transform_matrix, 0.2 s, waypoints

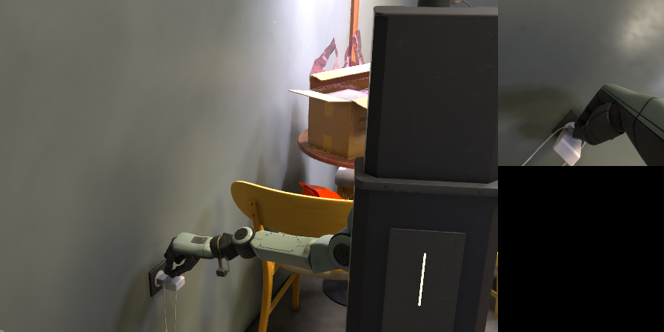R 325 631 615, 14 55 -82, 7 83 56, 0, tips 19 46 150, 23 62 150, 8 53 81, -13 50 72. Camera -1172 157 1539, 92 15 -36, 16 -99 -1
matrix: -0.987 0.071 0.145 0.325 0.140 0.825 0.547 0.631 -0.080 0.560 -0.824 0.615; gripper: 0.000; thumb: 0.019 0.046 0.150; index: 0.023 0.062 0.150; middle: 0.008 0.053 0.081; ring: -0.013 0.050 0.072

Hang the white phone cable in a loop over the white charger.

matrix: -0.987 0.071 0.145 0.325 0.140 0.825 0.547 0.631 -0.081 0.560 -0.824 0.615; gripper: 0.019; thumb: 0.019 0.028 0.149; index: 0.020 0.084 0.151; middle: 0.007 0.053 0.088; ring: -0.013 0.049 0.079
